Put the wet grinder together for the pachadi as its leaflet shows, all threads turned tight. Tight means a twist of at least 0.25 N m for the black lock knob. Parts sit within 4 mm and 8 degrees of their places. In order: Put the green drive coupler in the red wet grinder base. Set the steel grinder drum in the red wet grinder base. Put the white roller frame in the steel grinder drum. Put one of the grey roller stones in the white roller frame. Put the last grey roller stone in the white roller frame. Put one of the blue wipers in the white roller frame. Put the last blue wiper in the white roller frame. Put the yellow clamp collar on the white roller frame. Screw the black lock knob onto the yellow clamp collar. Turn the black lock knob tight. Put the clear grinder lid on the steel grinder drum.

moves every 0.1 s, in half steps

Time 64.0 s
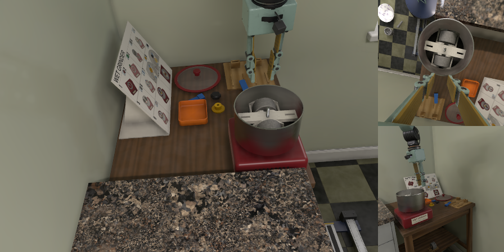C543 R542645458500599512400501491044e588476376

R496528610516492500500
R496530610516492502500
R499530611518494501500
R497530612518494501500
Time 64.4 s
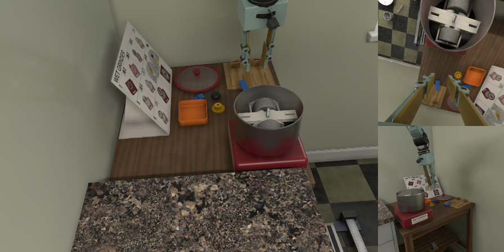C543 R541651482499598520401502486044e587487388

R495530612516494502500
R497532612516492502500
R497542604518492501500
R498558595518494501500
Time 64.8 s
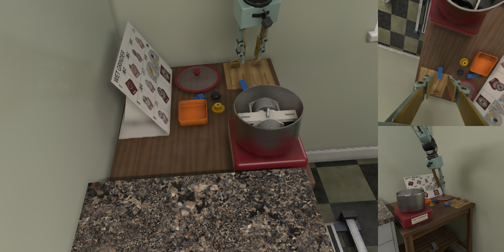C543 R540658504497596527402503481044e586501399

R498578579516496502500
R498598555
R498608529
R500614510
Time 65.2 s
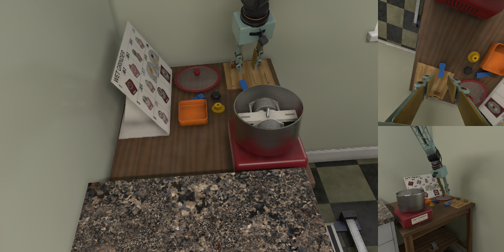C543 R539679514497595531402503480044e583518409

R500604502
R500584500
R500554498
R500524498
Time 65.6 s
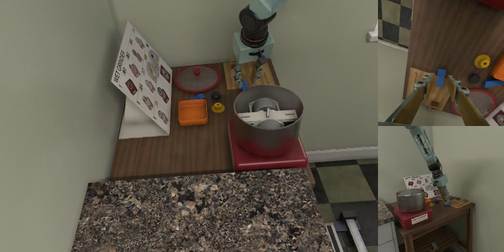C543 R540694514497595532402503480044e581529414

hold
hold
hold
R500504500
R500508500
